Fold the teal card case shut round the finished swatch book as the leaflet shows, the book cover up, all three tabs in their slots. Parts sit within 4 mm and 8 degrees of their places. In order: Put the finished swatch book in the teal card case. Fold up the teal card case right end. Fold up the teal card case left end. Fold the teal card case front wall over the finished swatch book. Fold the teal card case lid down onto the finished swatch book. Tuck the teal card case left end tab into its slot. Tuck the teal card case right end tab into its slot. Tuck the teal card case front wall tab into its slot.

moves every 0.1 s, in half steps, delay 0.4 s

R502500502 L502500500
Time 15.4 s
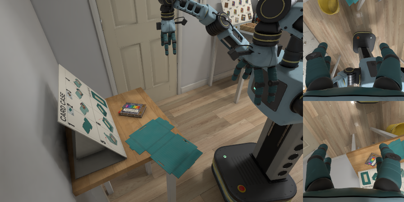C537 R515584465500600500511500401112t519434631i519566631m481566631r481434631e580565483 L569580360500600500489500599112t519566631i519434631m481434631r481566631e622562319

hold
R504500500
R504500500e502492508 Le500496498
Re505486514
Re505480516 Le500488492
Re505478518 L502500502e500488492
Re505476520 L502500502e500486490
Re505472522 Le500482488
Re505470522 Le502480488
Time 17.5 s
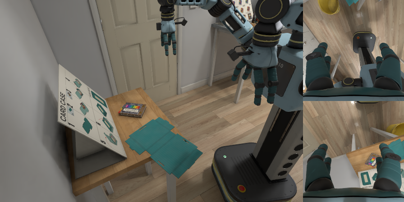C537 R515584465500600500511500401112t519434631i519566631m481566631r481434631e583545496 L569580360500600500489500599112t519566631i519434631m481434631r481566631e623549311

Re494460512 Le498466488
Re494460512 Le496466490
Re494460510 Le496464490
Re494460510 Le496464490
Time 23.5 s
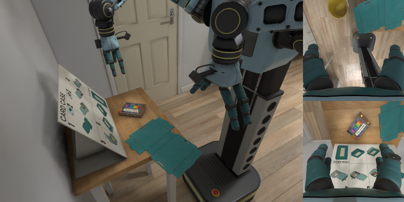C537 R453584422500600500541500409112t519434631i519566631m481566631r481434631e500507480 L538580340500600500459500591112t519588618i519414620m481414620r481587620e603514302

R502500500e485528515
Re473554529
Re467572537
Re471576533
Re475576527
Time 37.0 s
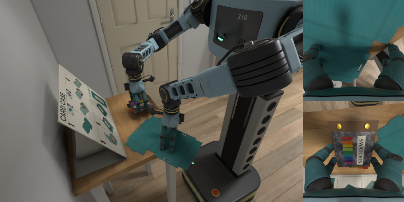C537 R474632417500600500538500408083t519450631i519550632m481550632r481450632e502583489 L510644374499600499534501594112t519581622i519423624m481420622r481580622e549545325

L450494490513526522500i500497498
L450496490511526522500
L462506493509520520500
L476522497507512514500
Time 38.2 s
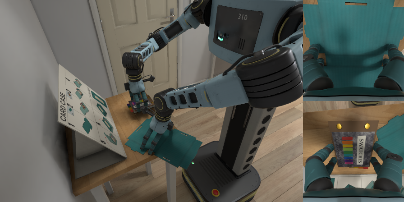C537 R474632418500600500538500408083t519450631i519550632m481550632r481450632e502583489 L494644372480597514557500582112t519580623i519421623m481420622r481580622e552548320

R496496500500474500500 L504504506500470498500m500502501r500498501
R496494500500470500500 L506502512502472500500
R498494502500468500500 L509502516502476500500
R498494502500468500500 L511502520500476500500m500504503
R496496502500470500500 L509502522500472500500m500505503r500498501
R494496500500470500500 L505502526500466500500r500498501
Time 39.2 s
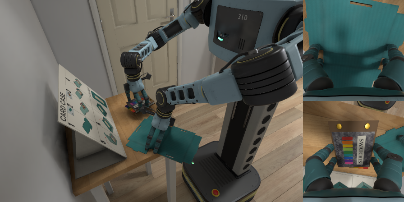C537 R473631418500600500562500422083t519450631i519550632m481550632r481450632e501581489 L495644375478597509535500594112t519580623i519421623m481418621r481580622e550548323

R496496500500468502500 L483504521500456500500
R496496500500468500500 L481502519500458500500m500507504
R496496500500470500500 L481502519502458500500
R496494500500470500500 L483502519502456502500
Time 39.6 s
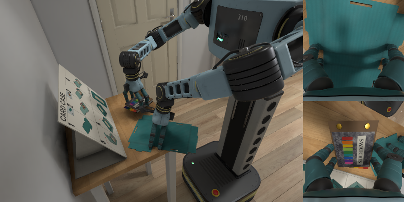C537 R472631418501600500576499435083t519450631i519550632m481550632r481450632e500580489 L494644379476597503511500599112t519580623i519421623m481419622r481579623e547549327

R496494500500470500500 L487504521500456502500m500507503
R498494498500470500500 L491502522500456502500m500508503
R498496498500470500500 L495502522500460500500
R498496498500470500500 L497504518500466500500
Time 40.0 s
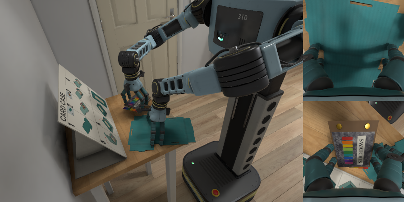C537 R470630418500600500587500451083t519450631i519550632m481550632r481450632e499578489 L490644383477597497485500599112t519580623i519421623m481419622r481580622e544551333

R496496498500468500500 L499504514500474502500
R498494496500468500500 L498502512500478502500m500505503
R498496494500470502500 L500492508
R500496492500470502500 L500478504502492502500t499496502i500502501m500504503r500497502
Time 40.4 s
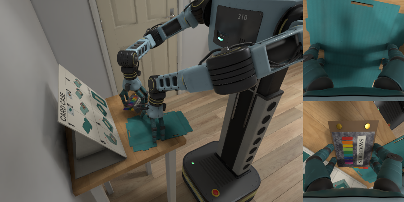C537 R470630418500600500595500468083t519450631i519550632m481550632r481450632e499577489 L488644386479597491460500592112t519580623i519421623m481421623r481579623e542553339

R500496492500470500500 L507458486510500500500t499493504i500504503r500495503
R500496488500470500500 L515438463524504499500t500492505i500506504m500503503r500494504
R501496486500470500500 L522436437532508499500t500489506i500511507m500509506r500489507
R503496482500470502500 L527448421536510501500t500489504i500511506m500509505r500490506
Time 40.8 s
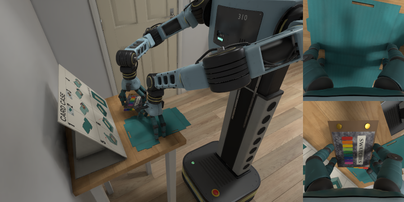C537 R469629417500600500599500488083t519450631i519550632m481550631r481450631e498576488 L487644388480597488448500586112t519579623i519421623m481422623r481579623e541554342

R511500462500468502500 L531464413534512501500t500489502i500511504m500511504r500489504
R518504435500468500500 L531470411532512499500t500487501i500511502m500511502r500489502
R527510409500470500500 L525474409532512499500t500487500i500513501m500514501r500487501
R532512391500474500500 L516480405532512501500t500488500i500513500m500512500r500488500
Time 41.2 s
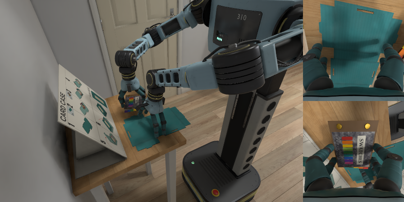C537 R468629416500600500600500506083t519450631i519550632m481550631r481450632e497575486 L489635384480598499450491586112t519570629i519427627m481428627r481573627e545549330

R536512383500476502500 L504486406532512503500t500488500i500512500m500511500r500489500
R536512383500476502500 L492494406530512503500t500488500i500512500m500511500r500489500
R529508411498482502500 L489498430524510501500t500488500i500512500m500511500r500489500
R516504451 L493500462t500489500i500512500m500511500r500489500
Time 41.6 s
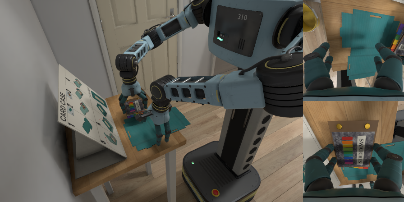C537 R470630406501600500597499526083t519450631i519550632m481550631r481450632e496576478 L494629369481596520456473586097t518554631i519441631m481442631r481559631e560548312

L498498490t500495500i500512500m500511500r500489500
R502498504 Lt500499500i500501500m500506500r500494500
Lt500494499i500508499m500507499r500493499
Lt500498500i500505500r500495500
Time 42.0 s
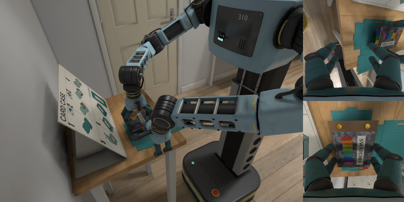C537 R476632386500600501592499540083t519450631i519550632m481550631r481450632e497576459 L493628353482590539463457582068t518539631i519455631m481455632r481546631e571553305

Lt500496499i500507499m500506499r500494499
R502504500 Lt500501500i500502500m500502500r500498500
R502520496 Lr500499500
R504534494500502500500
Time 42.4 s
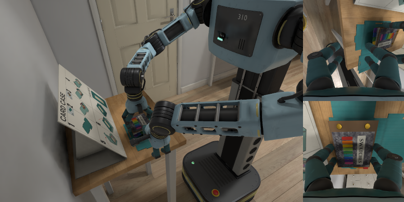C537 R476633384500600500591500541083t519450631i519550632m481550631r481450632e497576458 L492627351483590541463456582054t518533631i519463631m481464631r481536631e571554304

R504538496
R504532498500502500500
hold
R502506502t500505500i500492501m500492501r500508501
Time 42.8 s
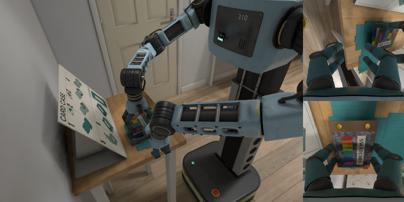C537 R476634383500600500591500541083t519450631i519550632m481550631r481450632e497577458 L492627351482590541463456582046t518531631i519469631m481468631r481532631e571554304

Rt500501500i500498500m500498500r500502500
Rt500498500i500502500m500502500r500498500
Rt500496500i500504500m500504500r500496500
Rt500493500i500507500m500507500r500493500
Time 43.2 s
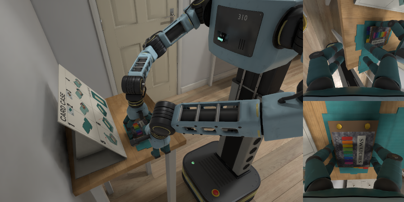C537 R477640382500600500592500540083t519450631i519550632m481550631r481450631e499579456 L492627351482590541463456582047t518531631i519468631m481468631r481532631e571554304

Rt500493500i500507500m500507500r500493500
hold
hold
hold
hold
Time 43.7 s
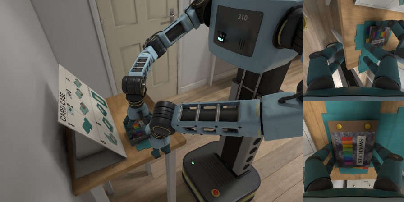C537 R477640382500600500592500540092t519446631i519554632m481554631r481446631e499579456 L492627351482590541463456582047t518531631i519468631m481468631r481532631e571554304

R500492502500498500500t500501500i500499500m500498500r500502500
R498468508498488498500t500505501i500493501m500493501r500507501
R497448514494478498500t500502500i500499500m500499500r500501500
R493452520490468496500t500503501i500495501m500495501r500505501
R493470524490462496500t500503499i500498499m500498499r500502499
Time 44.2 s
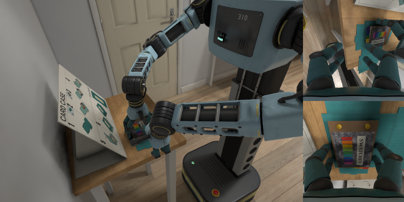C537 R477640382500600500592500540102t519441631i519559631m481559631r481441631e499579456 L492627351482590541463456582047t518531631i519468631m481468631r481532631e571554304

R491486526488458496500t500502500i500496500m500496500r500504500
R491492526488456498500t500499499i500502499m500502499r500499499
R491496526486456499500t500501500i500499500m500499500r500501500
R493496526486458499500t500505501i500494501m500494501r500506501
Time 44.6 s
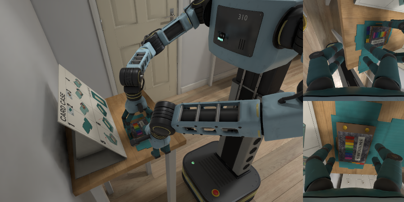C537 R476633385501600496585501552094t519444632i519555632m481555632r481445632e497577460 L492627351482590541463456582047t518531631i519468631m481468631r481532631e571554304

R493496526486458499500t500505500i500496500m500496500r500504500
R491496526486458501500i500497499m500497499r500503499
R491496524486458503500t500503499i500498499m500498499r500502499
R491496524486458503500t500504500i500497500m500497500r500503500
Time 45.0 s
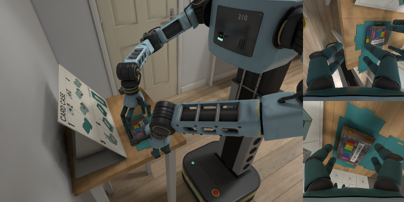C537 R474631389504599489568505573091t519446631i519554631m481553631r481447631e495576467 L492627351482590541463456582047t518531631i519468631m481468631r481532631e571554304

R491498524486458503500t500505500i500495500m500495500r500505500
R493500524484458505500t500505500i500495500m500495500r500505500 L500502504
R493504524484458505500t500504500i500496500m500496500r500504500 L495508514
R493506524484460505500t500505500i500495500m500495500r500505500 L489514522
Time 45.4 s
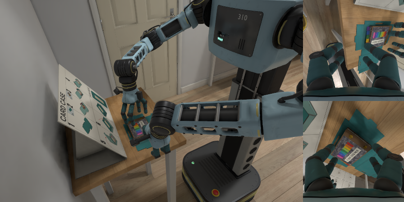C537 R472631393508598482547512587081t519452631i519549631m481548631r481452631e495575474 L492627351482590541463456582047t518531631i519468631m481468631r481532631e571554304

R491506524484460507500t500504500i500495500m500495500r500505500 L485516529
R491508524482460507500t500505500i500495500m500495500r500505500 L485516529
R493510524482458509500t500504500i500495500m500495500r500504500 L485516531500502500500
R493510522482460509500i500496500m500496500r500504500 L485518531e471508523
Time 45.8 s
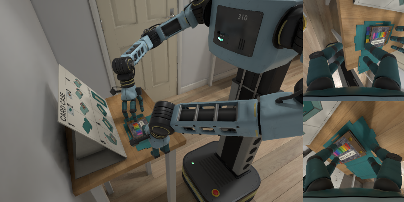C537 R471631397511596475522522595071t519457631i519544631m481544631r481457631e496575480 L492628352483590541463456582047t518531631i519468631m481468631r481532631e570554305

R493510522482460509500i500499500m500499500r500501500 L485518531e473508523
R493512522482460511500t500505500i500495500m500495500r500505500 L485518529498500502500e473506523
R493512522482460511500i500495500m500495500r500505500 L485516529
R493510518482466511500 L487514525
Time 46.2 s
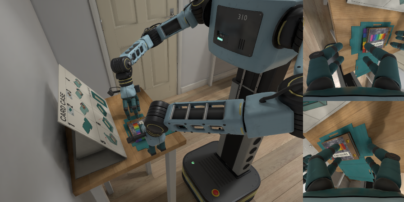C537 R469633401514594468496532595060t519463631i519538631m481538631r481462631e497575486 L489632358483590541464456582047t518531631i519468631m481468631r481532631e566556308

R496506512488478506500t500503499i500495499m500495499r500505499 L495508518
R500502506t500501500i500498500m500499500r500501500 L498504508
hold
hold
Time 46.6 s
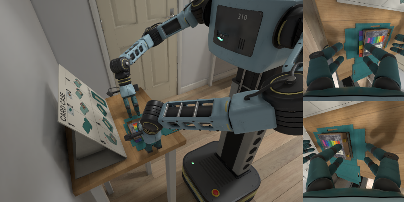C537 R468635405516591462471541587051t519467631i519534631m481534631r481466631e499576490 L485635363483590540464456582047t518531631i519468631m481468631r481532631e562557312

hold
R504512496 L502512504500502500500
R504524492 L498522508
R506524488 L496522512
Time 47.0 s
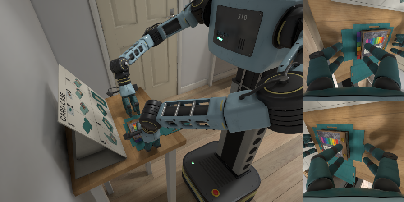C537 R467636406517590460465544583047t519468631i519532631m481532631r481468631e499576492 L485636364483590540464456583047t518531631i519468631m481468631r481532631e560558314

R507512486 L494512512
R509504486 L497504514
R509502486i500501500 L497500514
R508494488 L498494512
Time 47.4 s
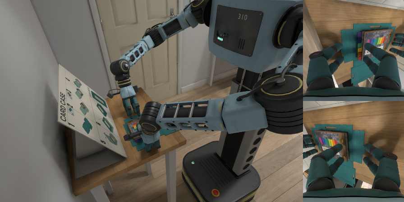C537 R467638405518590460465544583047t519468631i519532631m481532631r481468631e499577491 L484639365483590540465456583047t518531631i519468631m481468631r481532631e559559314

R508488490 L498486510
R508482490m500499500 L498482510
R508478490i500498500 L498478510
R508478488i500496500m500496500 L499478514i500503500m500504500
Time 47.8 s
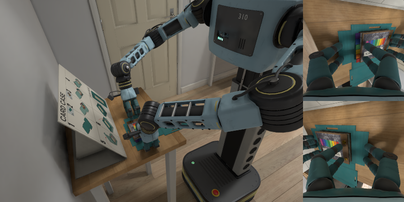C537 R468639403517590460465543583048t519468631i519532631m481533631r481468631e499578489 L483639367483590540465457583048t518531631i519468631m481467631r481532631e558560316

R509478486m500494500 L497478514i500505500
R509482484i500493499m500492499 L497482516i500507500m500507500
R511484482i500491499m500490499 L495484518502500502500i500509500m500509500
R511488480496498498500i500490499m500489499 L495486520504500502500i500510500m500510499
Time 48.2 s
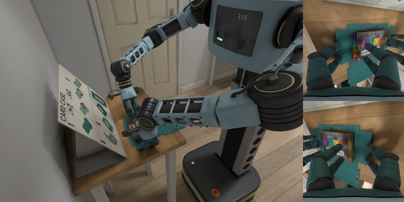C537 R469636401517590460465543583052t519468631i519537631m481537631r481468631e499577489 L483636368483590540465457583051t518531631i519464631m481464631r481532631e557559316

R513490477494498498500i500489499m500488499 L493490522506500504500i500511499m500511499
R513496477490500496500i500489499m500488499 L493494522510500504500i500512499m500512499
R511500478488500494500i500490499m500489499 L493500522512500506500i500511499m500511499
R509502482486500493500 L495502518514500505500
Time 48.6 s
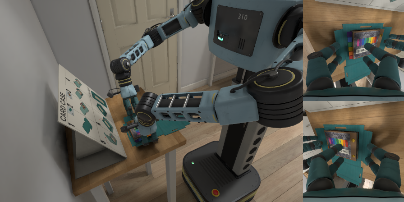C537 R469633399517590461465543583052t519468631i519537631m481537631r481468631e498576488 L482633370483590540465457583053t518531631i519462631m481462632r481532631e556557317

R508500488486500493500i500499500m500498500 L497500514514500505500
Ri500501501m500501501 L500498508512500506500i500500501m500500501
Ri500505501m500505501 L502496502506500504500i500495501m500495501
R502496506502500502500i500506501m500507501 L506498496498500500500i500493500m500494500
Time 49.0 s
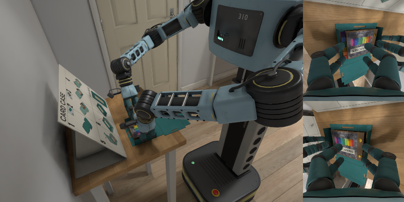C537 R471632396519588457465547581041t519468631i519526630m481526630r481468631e498577486 L481632374481588544466453581041t518532631i519474630m481474630r481532631e556558317

R498498512508500506500 L508500490490500496500i500494500m500494500
R495500516512500506500 L509500486488500494500
R493502518512500506500 L509502482488500494500
R493506520508500504500 L511506480490500496500
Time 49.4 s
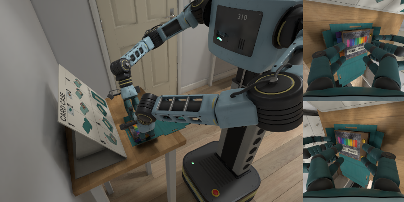C537 R472632395521585452467552578043t519468631i519528631m481527631r481468631e499578487 L480632375479585549467447578042t518532631i519473631m481473631r481532631e557560317

R495508522506500504500 L511508480494500496500
R495508522504500502500 L511506480496500498500
R495504520 L511504480
R493496522 L513496477
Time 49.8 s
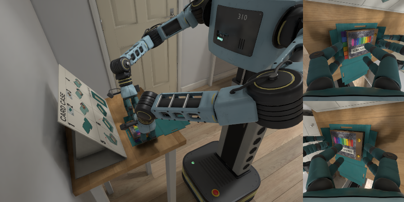C537 R470632397518589458465546582047t519468631i519531631m481531631r481468631e498577487 L481632372482589543465454582047t518532631i519468631m481468631r481532631e557558317

R495486522502500500500t500497500i500503500m500503500r500498500 L519488479498500500500t500502500i500498500m500498500r500502500
R519476515508500504500 L550478494490498500500
R546470502514500507500t500495500i500505500m500505500r500495500 L583474517478496499500t500503500i500497500m500497500r500503500
R568476493520500509500i500504500r500496500 L607488538472496499500e515444479
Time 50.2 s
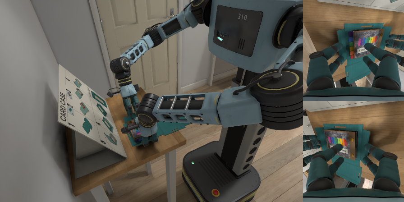C537 R469633401517590460464544583047t519468631i519531631m481532631r481468631e498576489 L483633368483590541465456583047t518532631i519468631m481468631r481532631e558557316

R578486487522500509500t500495500i500506500m500506500r500494500 L614506550470496499500t500503500i500497500m500497500r500503500e500454496
R579498483522500509500r500496500e495508472 L612522556470496501500e486470509
R579506481522500509500t500495500i500506500m500506500r500495500 L612530558472496503500t500503500i500497500m500497500r500503500
R577512481522500509500t500496500r500496500 L612530558474496507500
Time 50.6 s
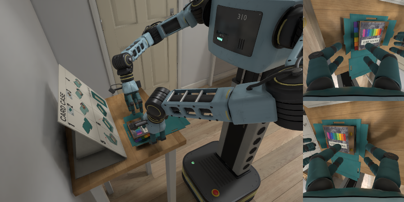C537 R473630404515592465464538585054t519464631i519535631m481535631r481465631e498574492 L492630368482593533463463585051t518534631i519466631m481466631r481534631e562553311

R575514481522500509500t500495500i500506500m500505500r500494500 L612528558476496513500t500503500i500496500m500497500r500503500
R573524483522500509500t500496500i500504500m500504500 L612530558479496519500i500497500m500497500r500503500
R570532485522500509500t500495500i500505500m500505500r500494500 L610536556481496523500t500503500i500496500m500496500r500504500
R564544488522500509500i500504500m500504500 L606548552483496527500e462578559
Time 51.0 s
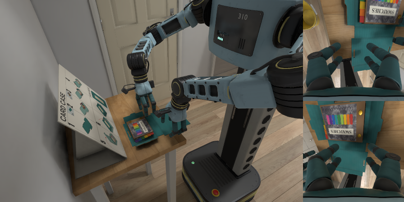C537 R486630401509597478462524589065t519459631i519541631m481541631r481460631e498575489 L512634377479597515462478590057t518537631i519464631m481464631r481536631e561546311

R554548488522498509500 L596556546485494527500r500502500e466590567
R536536493 L565540534491496520500e478568553
L533518517
hold
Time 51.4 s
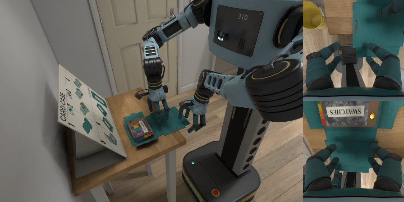C537 R499634398503600492461509592075t519454631i519546631m481546631r481454631e497578480 L531640387468595502462485591063t518540631i519460631m481460631r481540631e556553316

R502500502500500500500
hold
hold
R502500500 L502500502
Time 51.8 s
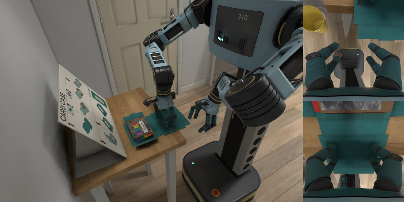C537 R504640397500600500460500592079t519453631i519548631m481547631r481452631e498581473 L542646391457590496461486591065t518541631i519459631m481459631r481541631e552565325

R502504500 L500506502
R500512502 L494516500
R500518504 L490518498
R500518502 L486512497
L488498496
R500512502 L490488496
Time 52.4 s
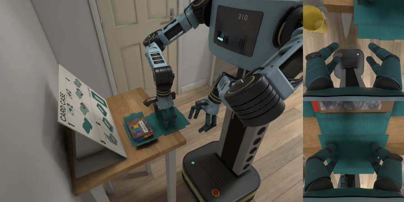C537 R504640397500600500460500592079t519453631i519548631m481547631r481452631e498581473 L542647392458590496461486591065t518541631i519459631m481459631r481541631e552565326

R500512502502502500500t500499500 L492482496
L492480494
Rm500501500 L488478494
L486480493
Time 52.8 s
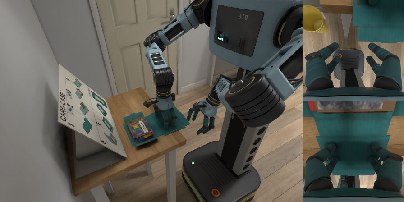C537 R504642397500600500460500592079t519453631i519548631m481548631r481452631e499581473 L539649391458590496461486591065t518541631i519459631m481459631r481541631e552566326

L484480493t501501501
L482482493
L482484493
L482490493502498498500t502502500
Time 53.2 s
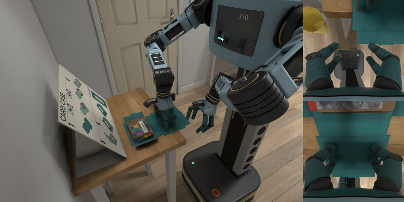C537 R504642397500600500461500592079t519452631i519548631m481547631r481452631e499581473 L538646391458591496462486591065t518540631i519459631m481459631r481541631e552563324

Rr500501500 L478492491t503503500
L474494489502498496500
L474496489502498496500
L474498489502498494500
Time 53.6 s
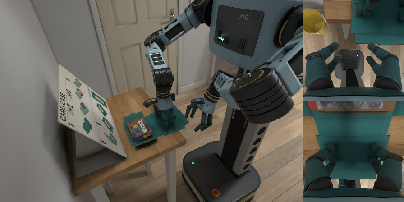C537 R504642397500600500461500592079t519452631i519548631m481547631r481452631e499581473 L536642390458591497462486592064t517540631i519459631m481459631r481541631e552560323

L476500489502498494500
Rm500502500 L476504489502498494500
L480508491
Rm500502501 L482510493502498496500
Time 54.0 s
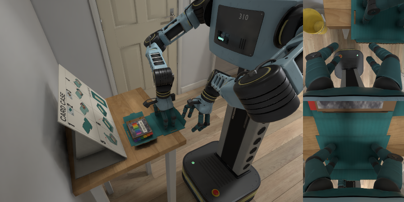C537 R504642397500600500461500592079t519452631i519548631m481548631r481452631e499581473 L533641388460592498463486592066t519541631i519459631m481459631r481541631e553558321

L486508495502498496500t500499500
Rr500501501
Rt499499500 L500500500498498500500
L512494506496498504500e492498508
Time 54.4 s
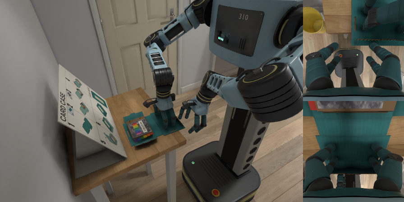C537 R504642397500600500461500592079t519452631i519548631m481548631r481452631e499581473 L529642387463593499462486591067t519542631i519459631m481459631r481541631e554556319

L524496511496498508500
Rt500499500m500502500 L531500513494498508500t500499500
R504508504 L531508513496498508500t500504500i500496500m500496500r500504500
R504498504 L522514509498498506500
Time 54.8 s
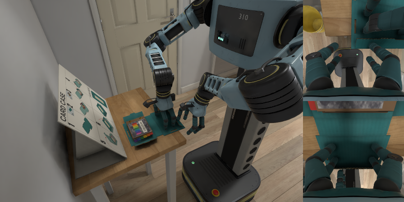C537 R504642397500600500461500592079t519452631i519548631m481548631r481452631e499581473 L528642386464593500462485591067t519542631i519459631m481459631r481541631e554556319

R498488502504498494500 L516518507502500504500t499508500i500492500m500492500r500508500
R488480496509498482500r500502500 L512520506504500504500t499505500
R478478491513500469500t500501500m500499500r500501500 L512520504t499507500i500491500m500491500r500509500
R469482487515500463500r500500499 L510520502504500504500t500505500i500494500m500494500
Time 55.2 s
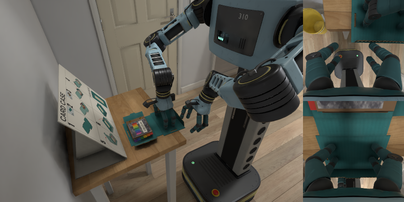C537 R504642397500600500461500592080t518452631i519548631m481548631r481452631e499581473 L532642388459591497462486591068t519542631i519458631m481458631r481541631e553558321

R465488485517500461500 L508520502t500508500i500492500m500492500r500509500
R465492485517500461500r500499500 L506520502504500502500i500494500m500494500r500506500
R469498487517500461500 L504520500504500502500t500508500i500492500m500491500r500508500
R478508491515500463500 L500520500504500504500i500494500
